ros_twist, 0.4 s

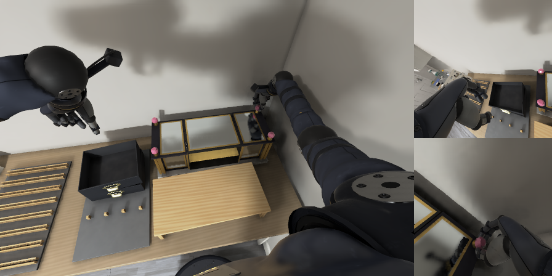R 624 -552 203, -10 2 -99, 97 -23 -11, 20, tips 15 30 124, 23 65 125, 6 64 124, -10 40 62, -21 39 56. L 530 100 475, 0 0 -100, -87 -50 0, 29, tips 15 -25 124, 24 -68 125, 7 -69 125, -10 -40 66, -21 -39 60. Base. Head -25 52. Camera 118 -33 828, 56 -26 -79, -43 -90 0

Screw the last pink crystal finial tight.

right_twist: {linear: {x: 0.001, y: 0.000, z: 0.000}, angular: {x: 0.01, y: 0.00, z: -1.60}}
right_gripper: {position: 0.005}
right_thumb: {thumb_x: 0.000, thumb_y: 0.000, thumb_z: 0.000}
right_index: {index_x: 0.001, index_y: -0.003, index_z: -0.001}
right_middle: {middle_x: 0.000, middle_y: -0.003, middle_z: -0.002}
right_ring: {ring_x: 0.000, ring_y: 0.000, ring_z: -0.007}
right_little: {little_x: -0.001, little_y: 0.000, little_z: -0.006}
left_twist: {linear: {x: 0.000, y: 0.000, z: 0.000}, angular: {x: 0.00, y: 0.00, z: 0.00}}
left_gripper: {position: 0.029}
left_thumb: {thumb_x: 0.000, thumb_y: 0.000, thumb_z: 0.000}
left_index: {index_x: 0.000, index_y: 0.000, index_z: 0.000}
left_middle: {middle_x: 0.000, middle_y: 0.000, middle_z: 0.000}
left_ring: {ring_x: 0.000, ring_y: 0.000, ring_z: 0.000}
left_little: {little_x: 0.000, little_y: 0.000, little_z: 0.000}
cmd_vel: {linear: {x: 0.000, y: 0.000}, angular: {z: 0.000}}
head: {pan: 0.00, tilt: 0.00}
